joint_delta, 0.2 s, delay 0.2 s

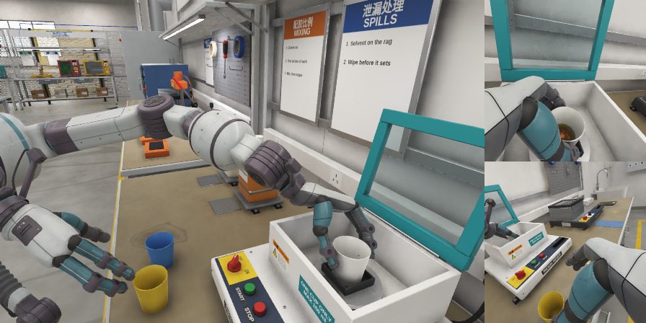R joints 135 38 -87 130 -134 82 -42, 699 57 166, 31 59 -74, 89 -46 0, 119, tips 22 -14 152, 30 128 154, 6 130 155. L joints -38 145 67 62 72 -40 101, 1120 275 142, 45 -47 -76, -71 -70 1, 62, tips 21 -15 153, 30 -97 155, 6 -97 155. Torso joints 244. Camera 1091 -210 521, -37 85 -37, 92 40 0

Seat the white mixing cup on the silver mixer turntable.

Rt500500500i500501500m500500500 L503501499501498495506507t500504500i500495500m500494499
